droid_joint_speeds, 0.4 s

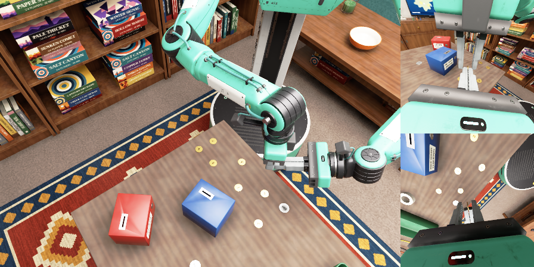R joints 70 14 -62 70 66 -100 138, 698 -55 143, 1 7 -100, -100 -1 -1, 22. L joints 63 23 -73 66 140 -50 90, 698 -30 133, -1 -97 -25, -100 3 -9, 1. Torso joints 629. Camera 1099 -178 822, -56 -9 -83, -15 99 0

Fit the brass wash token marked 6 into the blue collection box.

[0.00, 0.00, 0.01, 0.00, 0.00, 0.00, 0.00, 0.80, 0.01, 0.00, -0.02, 0.00, 0.01, 0.01, 0.16, 1.00, 0.000]
